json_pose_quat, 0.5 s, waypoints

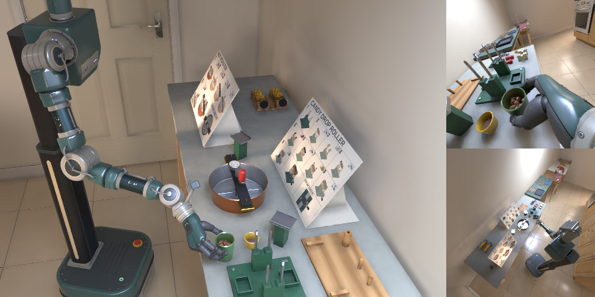R 651 -382 51, 81 10 -57, 11 -99 -1, 50, tips 15 12 124, 24 78 126, 7 78 125, -10 40 61, -21 40 55. Base. Camera 812 -1260 1048, -15 80 -58, 98 18 0
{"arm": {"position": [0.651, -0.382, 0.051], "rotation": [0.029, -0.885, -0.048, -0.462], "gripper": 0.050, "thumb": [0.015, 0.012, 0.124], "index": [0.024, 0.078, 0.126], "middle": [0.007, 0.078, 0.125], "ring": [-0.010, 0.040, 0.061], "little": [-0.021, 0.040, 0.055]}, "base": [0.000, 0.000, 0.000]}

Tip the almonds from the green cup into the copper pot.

{"arm": {"position": [0.651, -0.382, 0.092], "rotation": [0.025, -0.882, -0.050, -0.467], "gripper": 0.035, "thumb": [0.016, 0.030, 0.122], "index": [0.023, 0.069, 0.124], "middle": [0.006, 0.069, 0.123], "ring": [-0.010, 0.041, 0.058], "little": [-0.021, 0.040, 0.052]}}
